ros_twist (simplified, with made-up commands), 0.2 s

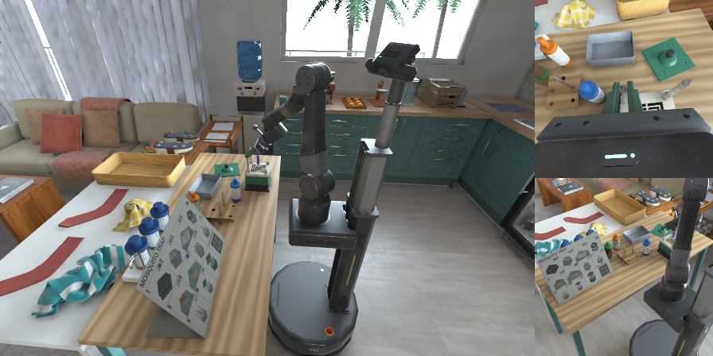R 409 -275 224, 73 -6 -68, -9 -100 0, 11. Base. Camera 203 939 876, 7 -84 -55, -100 -8 0

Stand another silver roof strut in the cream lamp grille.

twist: {linear: {x: 0.003, y: 0.001, z: -0.018}, angular: {x: 0.00, y: 0.00, z: 0.00}}
gripper: {position: 0.008}
cmd_vel: {linear: {x: 0.000, y: 0.000}, angular: {z: 0.00}}
